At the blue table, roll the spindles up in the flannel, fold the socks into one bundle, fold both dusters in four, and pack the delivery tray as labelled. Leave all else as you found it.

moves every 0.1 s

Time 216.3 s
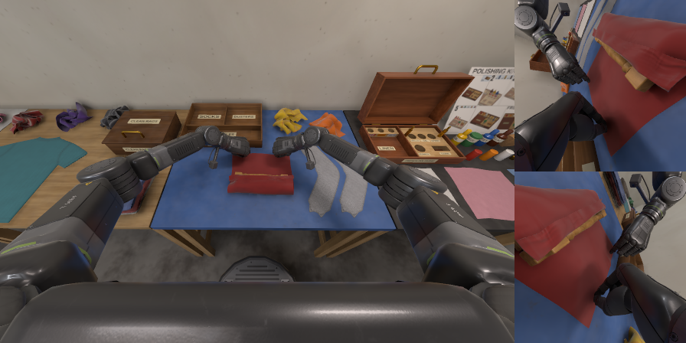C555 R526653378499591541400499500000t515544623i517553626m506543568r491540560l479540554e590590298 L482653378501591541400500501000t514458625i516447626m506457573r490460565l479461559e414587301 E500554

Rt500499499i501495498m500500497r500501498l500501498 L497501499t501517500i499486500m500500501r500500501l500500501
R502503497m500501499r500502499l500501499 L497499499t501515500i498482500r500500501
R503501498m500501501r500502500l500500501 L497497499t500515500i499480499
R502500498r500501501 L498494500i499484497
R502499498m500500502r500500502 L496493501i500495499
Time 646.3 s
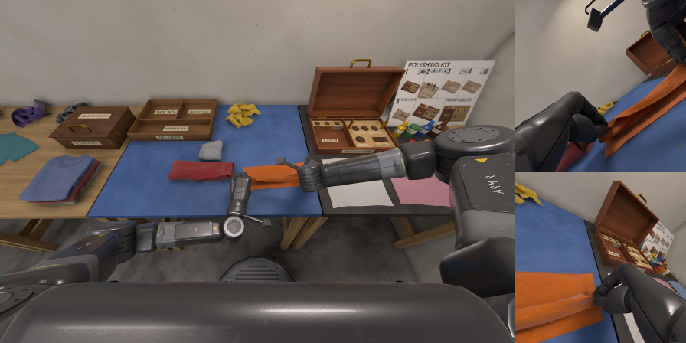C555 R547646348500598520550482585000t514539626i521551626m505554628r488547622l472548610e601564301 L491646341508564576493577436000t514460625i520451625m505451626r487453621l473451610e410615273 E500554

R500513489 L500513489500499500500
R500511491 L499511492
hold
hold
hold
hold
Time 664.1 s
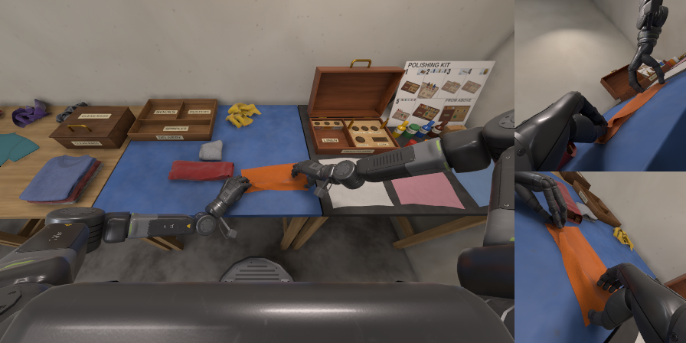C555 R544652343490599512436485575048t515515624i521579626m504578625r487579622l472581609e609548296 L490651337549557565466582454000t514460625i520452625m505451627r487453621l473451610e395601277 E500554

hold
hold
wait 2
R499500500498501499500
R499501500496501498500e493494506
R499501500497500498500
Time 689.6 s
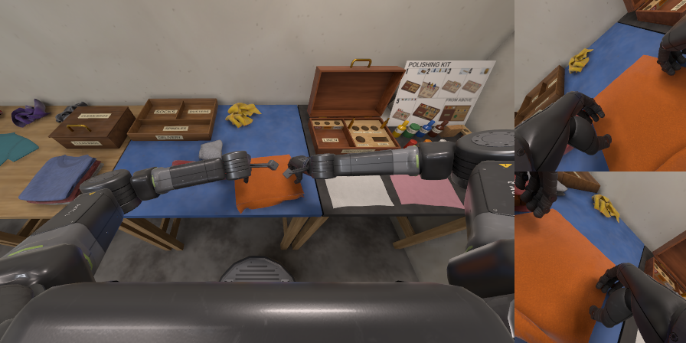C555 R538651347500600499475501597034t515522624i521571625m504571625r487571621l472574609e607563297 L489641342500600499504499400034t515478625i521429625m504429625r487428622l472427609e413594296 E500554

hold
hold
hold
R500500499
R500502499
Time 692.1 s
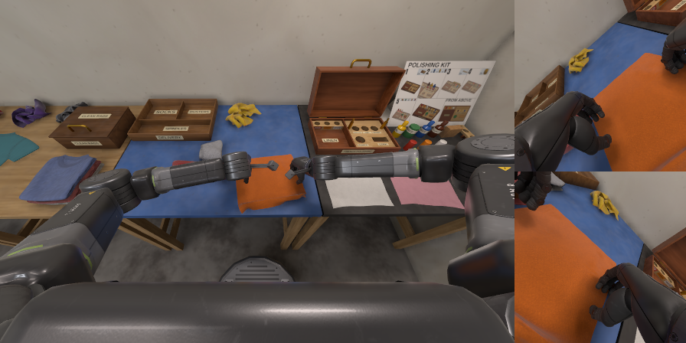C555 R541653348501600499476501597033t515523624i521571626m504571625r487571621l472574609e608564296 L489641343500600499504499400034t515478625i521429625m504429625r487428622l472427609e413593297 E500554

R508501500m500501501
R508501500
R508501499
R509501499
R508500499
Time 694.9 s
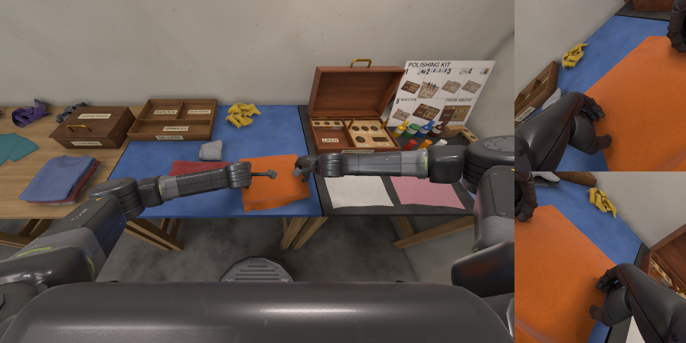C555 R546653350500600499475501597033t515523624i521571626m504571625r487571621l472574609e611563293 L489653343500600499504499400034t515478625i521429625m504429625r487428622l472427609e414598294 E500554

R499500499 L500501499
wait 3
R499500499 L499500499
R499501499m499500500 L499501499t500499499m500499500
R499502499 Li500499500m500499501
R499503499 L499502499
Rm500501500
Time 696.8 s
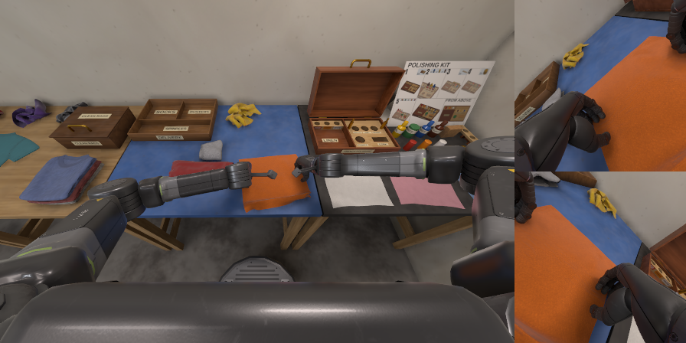C555 R546653350500600499475501597027t514525624i521568625m504567625r487568621l472569609e611563294 L489653343500600500504500400025t515473625i521433626m504433625r487432622l472431610e414598294 E500554

Rt501505500i500496500m500496500r500496500l500495500 L499503499t500495500i500507500m500505500r500505500l500505500
Ri500496500m500496500r500496500l500495500 Lt500495500i500507500m500505500r500505500l500506500
Rt501505500i500496500m500496500r500496500l500495500 Lt500495500i500507500m500505500r500505500l500506500
Rt500505500i500496500m500496500r500496500l500495500 Lt500495500i500507499m500505500r500505500l500506500
R500502499t500505500i500496500m500496500r500496500l500495500 L499502498t500495500i500508499m500505500r500505500l500506500
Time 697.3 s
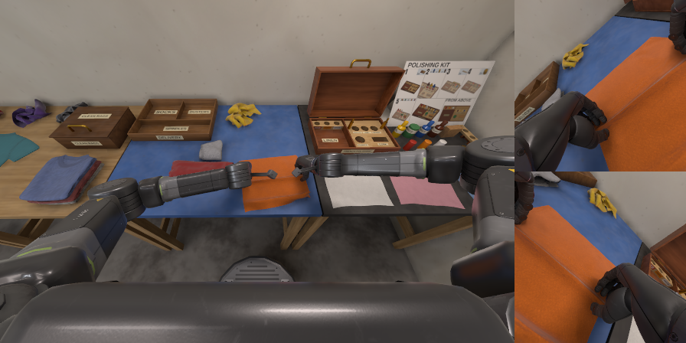C555 R546653350500600499475501597018t515529625i521562625m504562625r487562621l472562609e610563294 L489653343501600500504500400010t515466625i521443626m504440625r487440622l472439610e414598294 E500554

Rt500506500i500496500m500496500r500496500l500495500 Lt500494500i500507500m500505500r500505500l500506500
Rt500506499i500495500m500496500r500496500l500495500 L499503499t500494500i500505500m500505500r500505500l501506500
Rt501506499i500495500m500496500r500496500l500495500 L499503500t500494499i500506499m500505500r500505500l501506500
Rt501506500i500495500m500496500r500496500l500495500 Lt500493499i500506498m500505500r500505500l500506500
Ri500495500m500496500r500495500l501495500 Lt500497499m500506500r500505500l500505499
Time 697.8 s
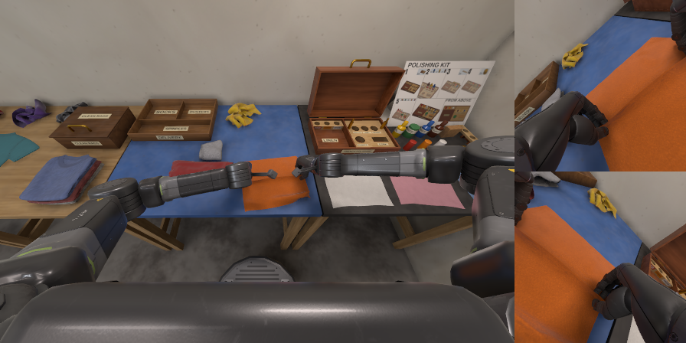C555 R546653350500600499475501597005t515536625i521556625m504556625r487556621l472554609e610563294 L489653343501600499504499400001t515463625i522448626m504446626r487447622l472449610e414598294 E500554

R500503499t500504500i500495500m500495500r500495500l501495500 L498502499r500505500
Rt500506500i500494500m500495500r500495500l501495500 Lt501491498i499504499m500502499r500505500
Rt500506500i500493499m500495500r500495500l500497500 Lt501482494i498508497m500503497
R501503498t500502499i500493498m500495500r500495500 Lt502475491i498512495m500504497
R501503498t500505498i500495498m500499499 Lt503474490i498513495m500506497
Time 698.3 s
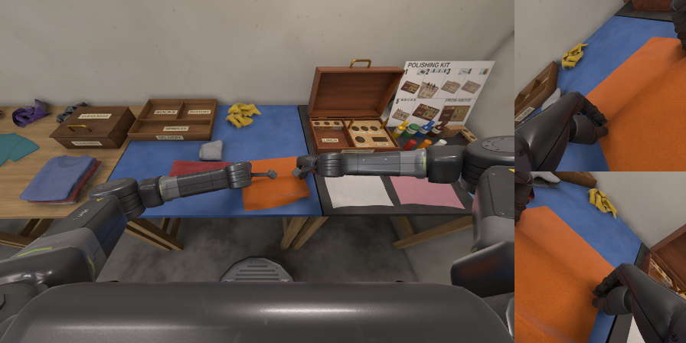C555 R546653350500600499475501597000t515537625i522552626m504550626r487548622l472549609e611563294 L489653343501600499504499400000t515462625i521449626m504447626r487453622l472451609e414598294 E500554

Rt501513496i499492497m501497498 L499503500t503475490
Rt502521493i498489496m501496497
Rt502525491i498486495m501494497
L498502500i500513495
hold
L498503500
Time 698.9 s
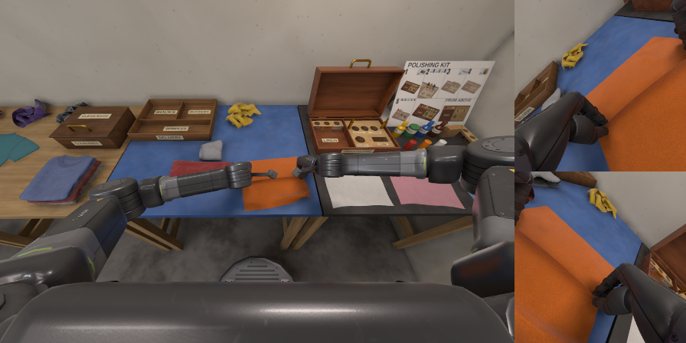C555 R546653350500600499475501597000t515539625i522551626m505552626r487547621l472549609e611563294 L489653343500600499504499400000t515462625i522449626m503447626r487453622l472451609e414598294 E500554

hold
R500502499 Lt502474490m501507497
L499502500
R500503499
hold
hold
hold
L499503500
hold
hold
L499502500
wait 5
L499503500
hold
hold
R500497499 L498498500
R501492499500500500500 L498493500
R501488500 L499488500
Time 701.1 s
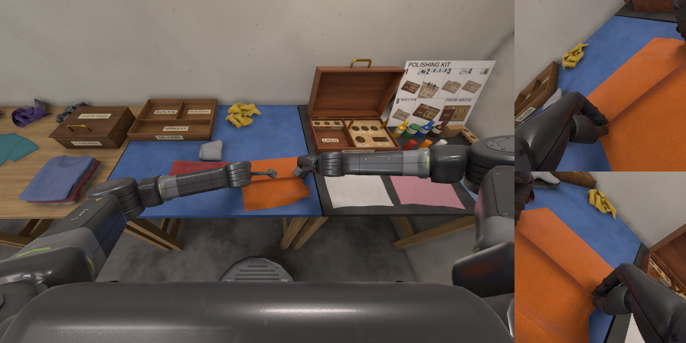C555 R546651350500600499475501597000t515539625i522552626m505551626r487547621l472549609e611562293 L489651343500600499504499400000t515462625i523449626m503447626r487453622l472451609e414598294 E500554

R500487500 L499486499501500501500
R500486499501501500500 L498486498
R500487499 L499488499
R500492499 L499492499
hold
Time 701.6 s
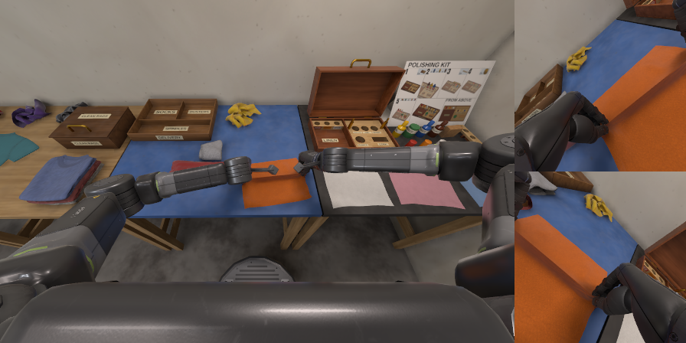C555 R546646350500600500476500597000t515539625i522552626m505551626r487547621l472549609e613560292 L489646343499600500504500400000t516461625i523449626m503449625r487453622l472451609e413596295 E500554

hold
hold
R500488500501500500500 L499489501501500500500
R500477501502501500500 L499478503502500500500
R500474502503502500500e503487498 L499474504503501500500
R499476502503502501500 L499476505503501499500
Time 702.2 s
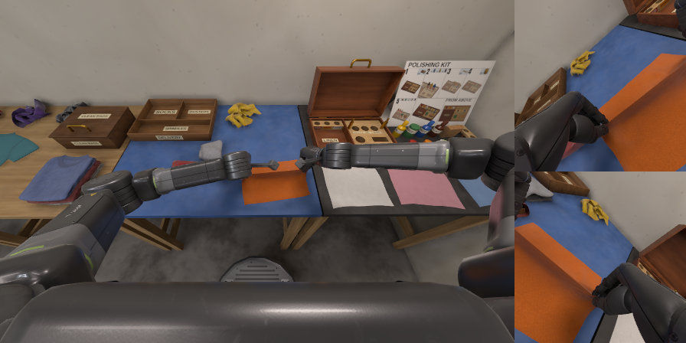C555 R546640350500600502477498597000t515539625i522552626m505551626r487547621l472549609e614556291 L489640344499600501504501400000t516461625i523449626m503449625r487453622l472451609e413594297 E500554

R499477503502502501500 L498478506503501499500e497488506
R500478504502501500500 L499479507503501500500
R500479504502501500500 L499479508502501500500
R500481504502502500500 L499481508502502500500
R499483505503503500500 L499482509503502500500
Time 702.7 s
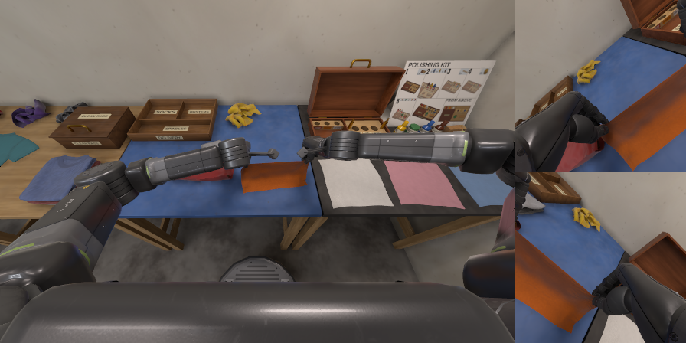C555 R546628353499600506480494598000t515539625i522552626m505551626r487547621l472549609e616552290 L489628348500600507501507400000t516461625i523449626m503449625r487453622l472451609e412588299 E500554

R499484507503503501500 L499484511503502500500
R499484508502503501500 L499485513502503500500
R500485509502504500500 L499485514502503500500
R500486510503504500500 L499486515503503499500
R500487512503503500500e495493505 L499487516503503499500
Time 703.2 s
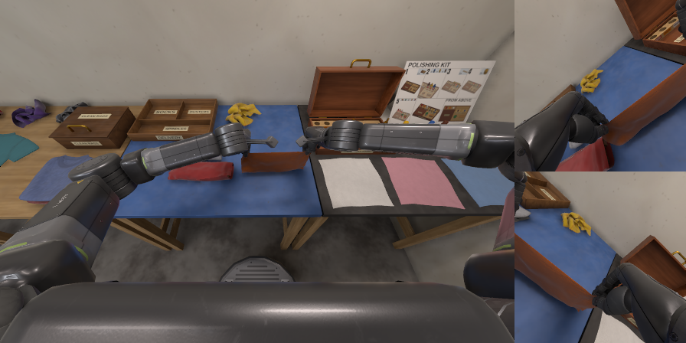C555 R546621358498599511487489599000t515539625i522552626m505551626r487547621l472549609e615550290 L489621356501599511496511401000t516461625i523449626m503449625r487453622l472451609e412585301 E500554

R499488513502503500500 L498488518503503500500
R499489512502503500500 L498490517502503500500e500491504
R500493507 L499493511e500492503
R500497502501501500500
L500499499501500500500
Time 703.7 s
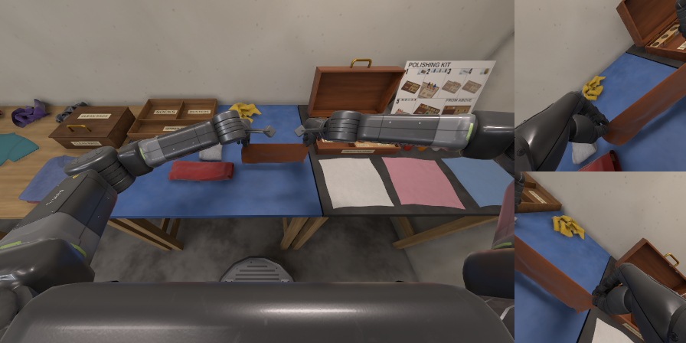C555 R546617363499599514491486599000t515539625i522552626m505551626r487547621l472549609e613547292 L489617363501599513492513401000t516461625i523449626m503449625r487453622l472451609e412581303 E500554

R499499498
L499499498
hold
hold
hold
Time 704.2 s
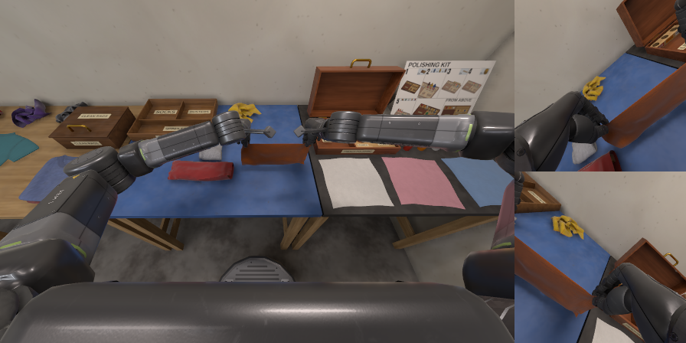C555 R546617363499599514491486599000t515539625i522552626m505551626r487547621l472549609e613547292 L489617363501599514492514401000t515461625i523449626m503449625r487453622l472451609e412581303 E500554

hold
hold
hold
hold
hold
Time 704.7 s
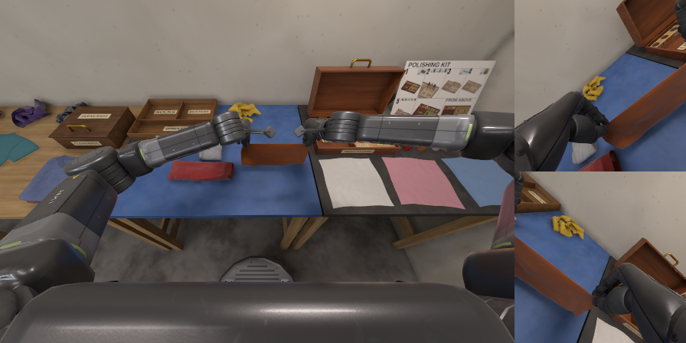C555 R546617363499599514491486599000t515539625i522552626m505551626r487547621l472549609e613547292 L489617363501599514492514401000t515461625i523449626m503449625r487453622l472451609e412581303 E500554

hold
hold
hold
hold
hold
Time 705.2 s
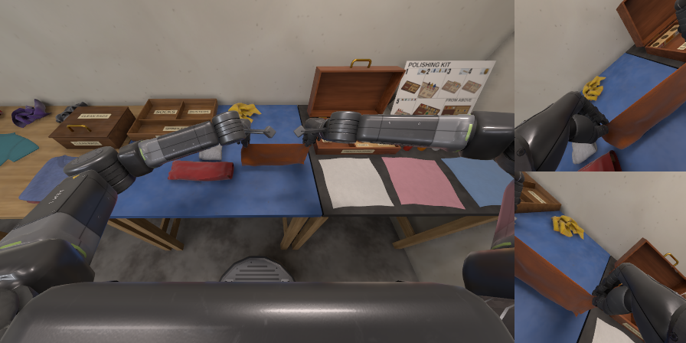C555 R546617363499599514491486599000t515539625i522552626m505551626r487547621l472549609e613547292 L489617363501599514492514401000t515461625i523449626m503449625r487453622l472451609e412581303 E500554

hold
hold
hold
hold
hold
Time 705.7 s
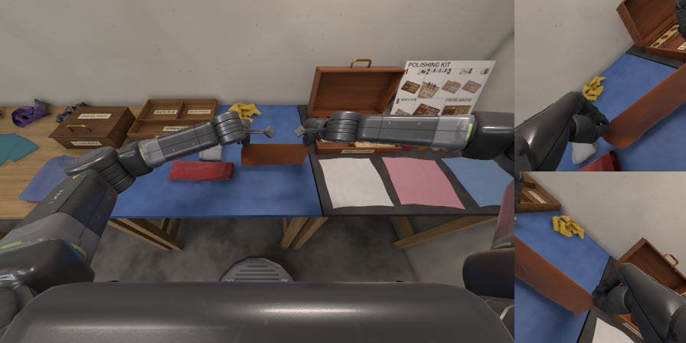C555 R546617363499599514491486599000t515539625i522552626m505551626r487547621l472549609e613547292 L489617363501599514492514401000t515461625i523449626m503449625r487453622l472451609e412581303 E500554

hold
hold
hold
hold
hold
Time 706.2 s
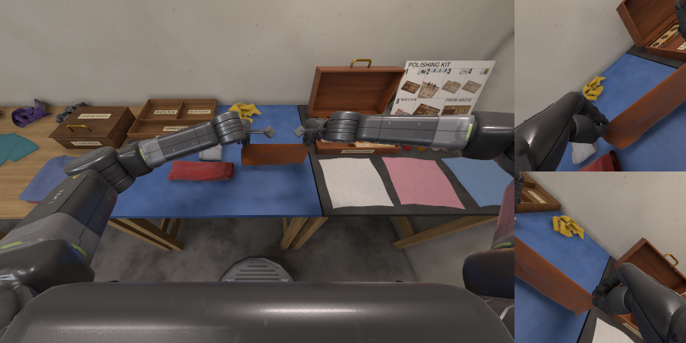C555 R546617363499599514491486599000t515539625i522552626m505551626r487547621l472549609e613547292 L489617363501599514492514401000t515461625i523449626m503449625r487453622l472451609e412581303 E500554

R500504496 L499504496
R500510493501500500500 L499510493501500500500
R500513490 L499513490
R499512489502500500500 L499513489501500500500
R499512487502500500500 L499512487502500500500
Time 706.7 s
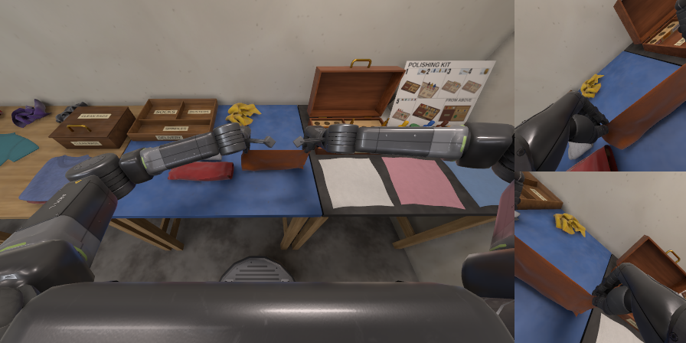C555 R546622360499599515491484598000t515539625i522552626m505551626r487547621l472549609e614551291 L489622360501599515492515401000t515461625i523449626m503449625r487453622l472451609e411584301 E500554

R500512485503500500500 L499513485503500499500
R500512484504500500500 L500512484504500499500
R500513483504500501500 L499513483504500500500
R499513483504500501500 L499513483504500500500
R499514483504500500500 L499514483504500500500
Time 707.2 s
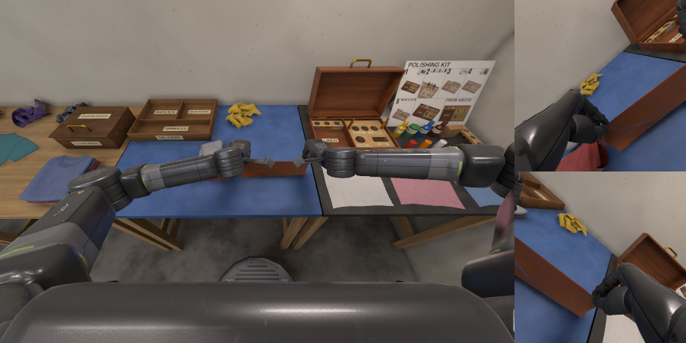C555 R546630351498597523491477597000t515539625i522552626m505551626r487547621l472549609e617558288 L489630351502597523492523403000t515461625i523449626m503449625r487453622l472451609e409591296 E500554

R500514483503500500500 L499515483503500500500e496508492
R500514483503500500500 L500514483503500499500e496508492
R500514484504500500500 L500514484504500499500e497510491
R499515484504500500500 L499515483504500500500
R499514484504500500500e502512495 L499514484504500500500
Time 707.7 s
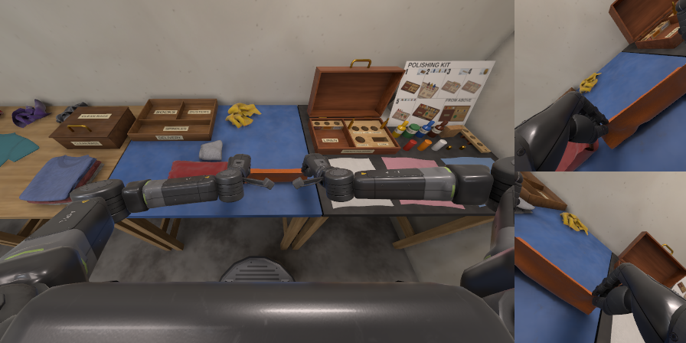C555 R546638343498596529491471595000t515539625i522552626m505551626r487547621l472549609e619565285 L489638343502596529492529405000t515461625i523449626m503449625r487453622l472451609e407596292 E500554

R500514484504500500500e502511495 L499514484504500500500
R500514485504500501500e501512495 L499514485504500499500
R499514486504500501500e501512495 L499513486504500499500
R499513486504500500500 L499513486504500500500
R500512487504500500500 L500513487504500500500
